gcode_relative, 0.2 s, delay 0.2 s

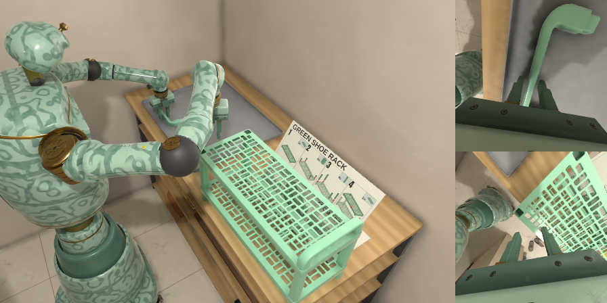R 465 -254 1126, -2 -1 -100, 87 -50 -1, 42. L 532 338 802, -1 0 -100, 100 -1 -1, 30. Base. Camera 68 -988 1825, 39 62 -68, 84 -54 -1

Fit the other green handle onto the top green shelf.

T2 G91 G1 X0.3 Y1.0 Z-0.7 A-0.1 B0.2 C0.0 S0.0
